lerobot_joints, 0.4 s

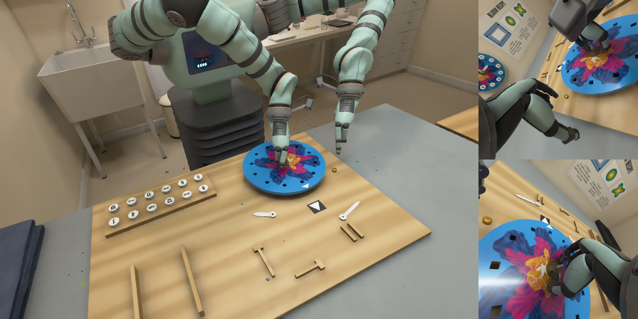R joints 127 8 -121 95 109 -79 168, 461 36 39, 0 0 -100, 82 -58 0, 11, tips 12 23 91, 14 55 92, 6 38 53. L joints 101 77 -109 120 69 -31 51, 490 192 68, 0 0 -100, -77 64 0, 48, tips 13 2 103, 12 -80 105, 5 -37 62. Torso joints 201. Base. Camera 914 -239 480, -74 25 -62, 40 91 -10
{"right_j1.pos": 126.7, "right_j2.pos": 8.1, "right_j3.pos": -120.5, "right_j4.pos": 94.6, "right_j5.pos": 109.1, "right_j6.pos": -79.4, "right_j7.pos": 168.4, "right_grip.pos": 13, "right_thumb_x.pos": 11.7, "right_thumb_y.pos": 22.9, "right_thumb_z.pos": 90.7, "right_index_x.pos": 14.5, "right_index_y.pos": 54.6, "right_index_z.pos": 92.1, "right_middle_x.pos": 5.6, "right_middle_y.pos": 37.8, "right_middle_z.pos": 52.9, "left_j1.pos": 100.9, "left_j2.pos": 76.9, "left_j3.pos": -108.9, "left_j4.pos": 119.6, "left_j5.pos": 69.0, "left_j6.pos": -31.1, "left_j7.pos": 50.9, "left_grip.pos": 60, "left_thumb_x.pos": 12.8, "left_thumb_y.pos": 2.2, "left_thumb_z.pos": 103.4, "left_index_x.pos": 12.4, "left_index_y.pos": -80.3, "left_index_z.pos": 104.5, "left_middle_x.pos": 4.7, "left_middle_y.pos": -36.5, "left_middle_z.pos": 62.3, "t1.pos": 200.7, "forward.pos": 0.0, "left.pos": 0.0, "turn_left.pos": 0.0}

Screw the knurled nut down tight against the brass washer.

{"right_j1.pos": 122.7, "right_j2.pos": 19.1, "right_j3.pos": -118.8, "right_j4.pos": 107.1, "right_j5.pos": 78.2, "right_j6.pos": -68.7, "right_j7.pos": 149.1, "right_grip.pos": 22, "right_thumb_x.pos": 12.8, "right_thumb_y.pos": 18.1, "right_thumb_z.pos": 90.6, "right_index_x.pos": 13.5, "right_index_y.pos": 59.9, "right_index_z.pos": 91.1, "right_middle_x.pos": 5.6, "right_middle_y.pos": 36.8, "right_middle_z.pos": 57.9, "left_j1.pos": 101.2, "left_j2.pos": 77.0, "left_j3.pos": -108.9, "left_j4.pos": 119.8, "left_j5.pos": 69.2, "left_j6.pos": -31.4, "left_j7.pos": 51.0, "left_grip.pos": 59, "left_thumb_x.pos": 13.0, "left_thumb_y.pos": 2.2, "left_thumb_z.pos": 103.8, "left_index_x.pos": 12.9, "left_index_y.pos": -80.4, "left_index_z.pos": 104.6, "left_middle_x.pos": 4.7, "left_middle_y.pos": -36.5, "left_middle_z.pos": 62.2, "t1.pos": 199.6, "forward.pos": -0.1, "left.pos": 0.0, "turn_left.pos": 0.0}
